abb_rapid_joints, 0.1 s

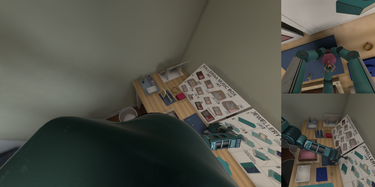R joints 57 36 45 38 -64 107, 410 -404 802, 0 0 -100, -100 -6 0, 9, tips 0 -14 152, 13 7 152, -9 5 151. Torso joints 730. Base. Camera 88 29 1607, 43 22 -88, 45 -89 0
MoveAbsJ [57.4,36.2,44.5,38.3,-64.2,107.1], vmax, fine, tool0;
g_MoveTo 9.3;
Set_thumb [0.0,-13.7,151.5];
Set_index [12.7,7.3,152.2];
Set_middle [-9.1,5.3,150.9];
Set_torso [730.3];
Set_base [0.0,0.0,0.0];

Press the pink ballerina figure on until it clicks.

MoveAbsJ [57.5,29.7,61.0,37.5,-68.5,110.5], vmax, fine, tool0;
g_MoveTo 0.0;
Set_thumb [0.0,0.0,144.7];
Set_index [-7.1,-4.0,139.8];
Set_middle [7.1,-4.0,140.3];
Set_base [0.0,-0.1,0.0];
